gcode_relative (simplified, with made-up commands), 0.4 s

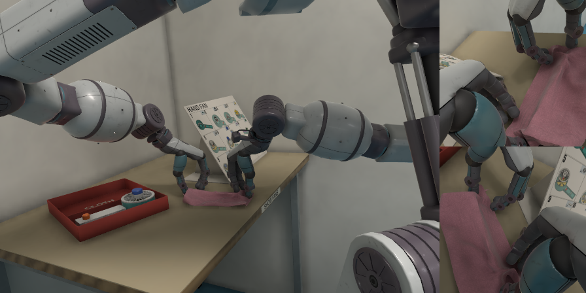R 454 137 27, 1 0 -100, 97 25 1, 32, tips 21 32 154, 30 84 155, 6 84 154. L 548 274 26, 1 0 -100, -36 93 -1, 32, tips 22 -32 153, 30 -84 155, 6 -85 155. Base. Camera -432 378 358, 96 -20 -21, -22 -97 -8

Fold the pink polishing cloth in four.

T1 G91 G1 X-0.1 Y-0.2 Z13.7 A0.0 B0.0 C0.0 S32.2
T2 G91 G1 X0.0 Y0.0 Z2.0 A0.0 B0.0 C0.0 S37.9
T2 M100 (thumb) -0.1 2.4 -0.3
T2 M100 (index) 0.0 -2.7 0.0
T2 M100 (middle) 0.0 -2.9 0.0
